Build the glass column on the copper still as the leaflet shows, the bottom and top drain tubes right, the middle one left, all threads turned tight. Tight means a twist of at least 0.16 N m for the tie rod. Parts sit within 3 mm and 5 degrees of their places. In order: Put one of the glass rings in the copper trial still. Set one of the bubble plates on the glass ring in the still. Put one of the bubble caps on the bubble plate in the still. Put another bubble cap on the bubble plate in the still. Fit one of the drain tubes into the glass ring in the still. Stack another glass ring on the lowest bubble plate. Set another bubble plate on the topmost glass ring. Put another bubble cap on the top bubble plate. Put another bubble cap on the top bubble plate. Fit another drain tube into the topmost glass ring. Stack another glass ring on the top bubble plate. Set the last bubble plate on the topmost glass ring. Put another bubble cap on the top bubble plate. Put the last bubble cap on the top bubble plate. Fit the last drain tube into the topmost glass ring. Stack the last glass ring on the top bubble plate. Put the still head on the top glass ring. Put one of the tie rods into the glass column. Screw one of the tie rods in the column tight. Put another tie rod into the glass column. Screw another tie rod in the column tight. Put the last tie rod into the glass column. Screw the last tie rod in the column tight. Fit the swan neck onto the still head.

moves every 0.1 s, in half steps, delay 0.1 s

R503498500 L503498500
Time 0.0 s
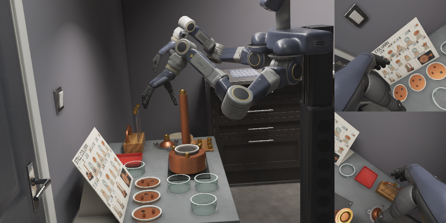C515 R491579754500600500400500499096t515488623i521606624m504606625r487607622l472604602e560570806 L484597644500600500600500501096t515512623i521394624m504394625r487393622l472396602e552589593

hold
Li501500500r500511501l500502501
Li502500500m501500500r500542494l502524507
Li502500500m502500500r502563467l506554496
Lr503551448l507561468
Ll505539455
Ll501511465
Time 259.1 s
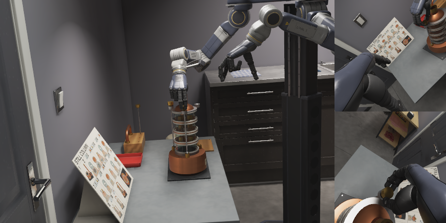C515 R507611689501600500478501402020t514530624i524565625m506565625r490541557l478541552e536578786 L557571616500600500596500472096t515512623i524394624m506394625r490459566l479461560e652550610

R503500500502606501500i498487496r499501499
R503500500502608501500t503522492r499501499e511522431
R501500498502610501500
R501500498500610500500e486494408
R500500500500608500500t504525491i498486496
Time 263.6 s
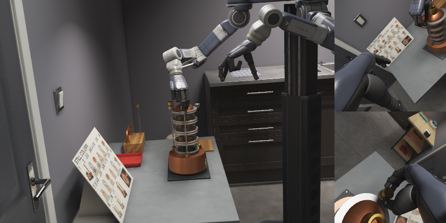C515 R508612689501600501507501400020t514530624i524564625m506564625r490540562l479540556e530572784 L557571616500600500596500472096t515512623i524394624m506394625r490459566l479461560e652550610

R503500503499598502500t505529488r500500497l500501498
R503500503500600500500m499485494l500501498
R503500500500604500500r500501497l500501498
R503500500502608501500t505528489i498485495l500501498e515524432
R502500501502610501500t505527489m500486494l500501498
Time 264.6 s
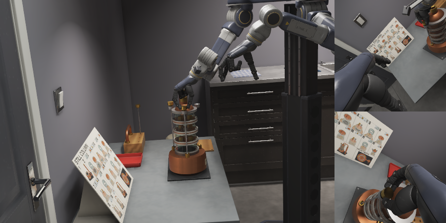C515 R508612688500600500405500530020t514529624i524564625m506564625r490541556l478542551e541584757 L557571616500600500596500472096t515512623i524394624m506394625r490459566l479461560e652550610

Rt501498500i500502500m499501500
Rt501497500i500503500m500502500
Rt501496500i500504500m500504500
hold
Ri500501500r500500501l500500501
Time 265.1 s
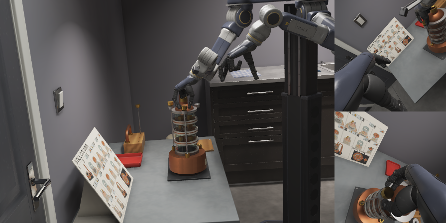C515 R508611688500600500406500533029t515525624i525569625m505568625r490540556l478542551e541583754 L557571616500600500596500472096t515512623i524394624m506394625r490459566l479461560e652550610

Ri500501500m501501500r500499503l500500503
Rr500500505l500499503
Ri499501500r500500504l501498505
Rr499501505l500499503
hold
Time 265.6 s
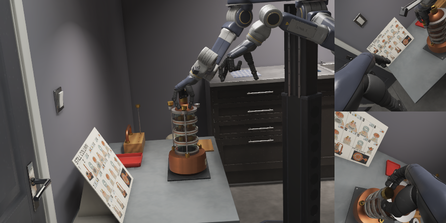C515 R508611688500600500406500533031t515524624i524570625m506570625r490540561l478540555e541583754 L557571616500600500596500472096t515512623i524394624m506394625r490459566l479461560e652550610

R500500503r500501503l500500502
Rr500500502
R500498503500478500500e495498519
R499496504500438500500m500501500r500499501l501500501
R500498506500412500500
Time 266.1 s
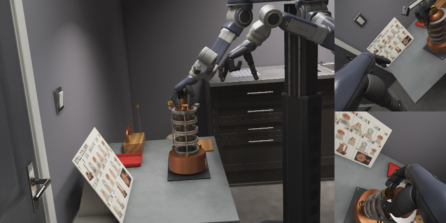C515 R508611688500600500402500520032t515524624i524570625m506570625r490541565l478540558e541583756 L557571615500600500596500472096t515512623i524394624m506394625r490459566l479461560e652550610

R502496507500404500500l500499501e507510585
R503496505500404500500l500499501
R500498503498404499500e498490574
R499498502498402499500
R499498502499402502500
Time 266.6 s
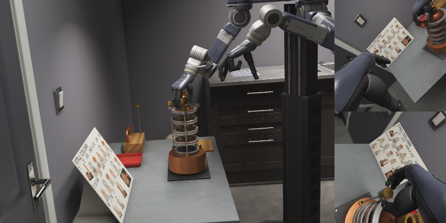C515 R508611688500600501425501434032t515524624i524570625m506571625r490540566l478539559e542585777 L557571616500600500596500472096t515512623i524394624m506394625r490459566l479461560e652550610

R500500503498404499500
R499500504498404499500
R499498502498402499500
R499496502498402499500
R500496500498404499500
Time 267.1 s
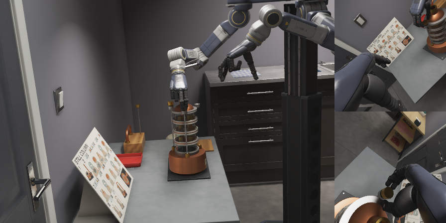C515 R507611689499600501509501400032t515524624i524570625m506571625r490540566l478539559e532574786 L557571616500600500596500472096t515512623i524394624m506394625r490459566l479461560e652550610

R503498500498404499500
R503498500498402499500t500507501i500492500m500492500
R502498501500402500500t500502500i500499500m500498500e460448411
R502500501500426500500t501513497i499493499m500493498r500501498l501500499
R500500503500466500500t500505500i500499500m501500500r500501500l501500500
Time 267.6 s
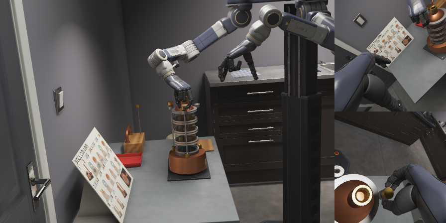C515 R507611688500600500584500446025t515527624i524567625m506567625r490540566l478539559e520561769 L557571616500600500596500472096t515512623i524394624m506394625r490459566l479461560e652550610

R502500504t500503500i500498500m500498500
Rt501515495i499491497m500492497r500500499l500500499
R502502504500500500500t502528489i498485495m499486494r500500497l500500497
Rt503531486i498484494m499484492
Rt504532487i498483495m499483493r500500497l501500497
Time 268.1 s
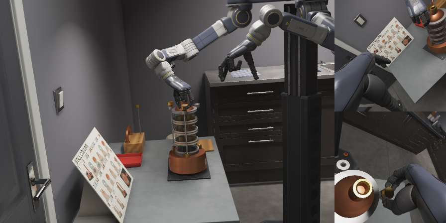C515 R507612689500600500588500453020t515530624i524565625m506566625r490541564l479539558e519559764 L557571616500600500596500472096t515512623i524394624m506394625r490459566l479461560e652550610

Rt504531487r500500497
R503502503l501501498
R502502504500522500500r500500497l500500498
R502504504500558500500e515526554
R502504504500584500500r500501497l500500498
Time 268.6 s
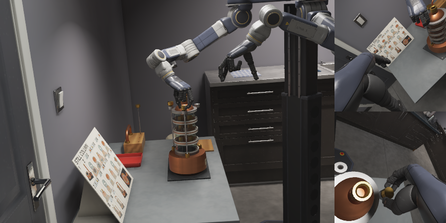C515 R507612689500600500582500442019t515530624i524564625m505564624r490540560l479540554e520560766 L557571615500600500596500472096t515512623i524394624m506394625r490459566l479461560e652550610

R502504504500592500500
R503504503500594500500
R503504503500594500500i497484494r499501499l500501499e542536553
R503504503500594500500
R503504503500594500500
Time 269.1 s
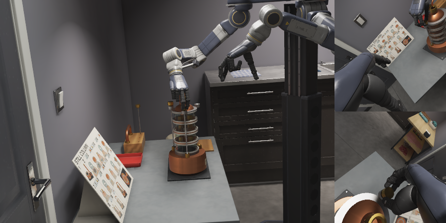C515 R508612689500600500508500400019t515531624i524564625m505564625r490542557l479540552e529571784 L557571616500600500596500472096t515512623i524394624m506394625r490459566l479461560e652550610

R502504501500592500500r500501499l500501499
R503504500500592500500
R502502501499580502500
R502502501499556502500
R502502501502538501500
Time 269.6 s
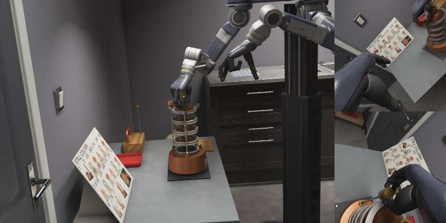C515 R508612689500600499434500425019t515531624i524564625m505564625r490543556l478542551e540582783 L557571616500600500596500472096t515512623i524394624m506394625r490459566l479461560e652550610

R502502501502534501500
R502502501500532500500
R502502501500532500500e497502476
R500502500500534500500
R500502500500534500500
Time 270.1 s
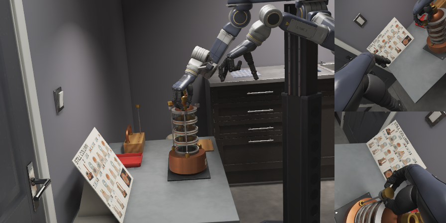C515 R508612688500600500414500449019t512531623i525563625m505565625r490543556l478542551e542585777 L557571616500600500596500472096t515512623i524394624m506394625r490459566l479461560e652550610

R500502503500532500500t509532486
R500502503500532500500
R499502502500534500500
R499502502500534500500t512532486
R500502503500534500500
